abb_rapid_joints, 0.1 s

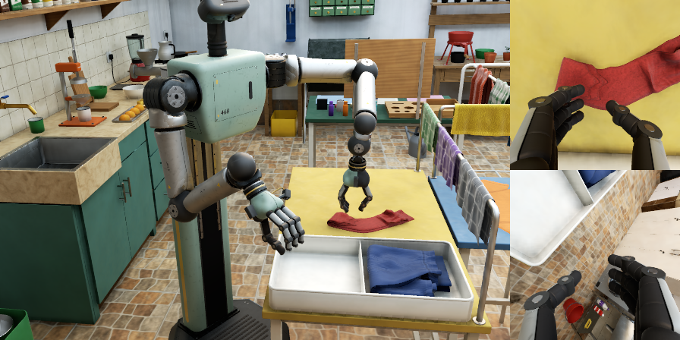R joints 7 5 -6 125 40 -90 -32, 579 -263 222, 66 0 -75, 75 0 66, 40, tips 0 -30 145, 23 28 147, 0 28 147, -23 28 147. L joints 88 54 -116 113 -66 -9 -1, 424 278 77, -3 -1 -100, 85 52 -4, 33, tips 0 26 145, 23 -24 147, 0 -24 147, -23 -24 147. Torso joints 814. Base. Camera 1299 -1078 869, -66 65 -37, 71 70 -4
T_ROB_R: MoveAbsJ [7.1,4.8,-6.4,125.2,39.6,-90.3,-31.6], vmax, fine, tool0;
T_ROB_R: g_MoveTo 40.1;
T_ROB_R: Set_thumb [0.0,-29.8,144.8];
T_ROB_R: Set_index [23.0,28.0,146.6];
T_ROB_R: Set_middle [0.0,28.0,146.5];
T_ROB_R: Set_ring [-23.0,27.7,146.7];
T_ROB_L: MoveAbsJ [88.3,53.8,-115.6,113.3,-65.6,-9.5,-1.5], vmax, fine, tool0;
T_ROB_L: g_MoveTo 32.5;
T_ROB_L: Set_thumb [0.0,25.8,145.1];
T_ROB_L: Set_index [23.0,-24.1,146.8];
T_ROB_L: Set_middle [0.0,-24.4,146.5];
T_ROB_L: Set_ring [-23.0,-23.9,146.7];
Set_torso [814.2];
Set_base [0.0,0.0,0.0];

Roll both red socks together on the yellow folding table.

T_ROB_R: g_MoveTo 39.8;
T_ROB_R: Set_thumb [0.0,-29.9,144.7];
T_ROB_R: Set_index [23.0,27.8,146.6];
T_ROB_R: Set_middle [0.0,27.9,146.5];
T_ROB_R: Set_ring [-23.0,27.3,146.5];
T_ROB_L: MoveAbsJ [88.1,53.9,-115.7,113.7,-65.5,-9.6,-2.0], vmax, fine, tool0;
T_ROB_L: g_MoveTo 33.1;
T_ROB_L: Set_thumb [0.0,26.5,145.1];
T_ROB_L: Set_index [23.0,-25.1,146.8];
T_ROB_L: Set_middle [0.0,-24.6,146.7];
T_ROB_L: Set_ring [-23.0,-24.3,146.8];
Set_base [0.1,-0.1,0.0];
